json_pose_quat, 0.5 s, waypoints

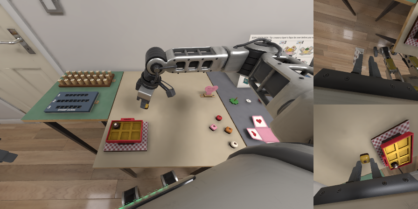R 420 -77 911, 14 22 -96, -82 57 1, 26. L 321 340 956, 0 0 -100, -33 -94 0, 18. Base. Head -20 50. Camera 112 -26 1266, 60 -22 -77, -34 -94 0
{"right": {"position": [0.420, -0.077, 0.911], "rotation": [0.116, -0.459, 0.878, 0.066], "gripper": 0.026}, "left": {"position": [0.321, 0.340, 0.956], "rotation": [0.000, -0.986, 0.166, -0.001], "gripper": 0.018}, "base": [0.000, 0.000, 0.000], "head": [-0.347, 0.874]}

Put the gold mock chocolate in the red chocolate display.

{"right": {"position": [0.370, 0.019, 0.907], "rotation": [0.126, -0.570, 0.807, 0.090], "gripper": 0.023}, "left": {"position": [0.321, 0.339, 0.955]}, "head": [-0.344, 0.874]}
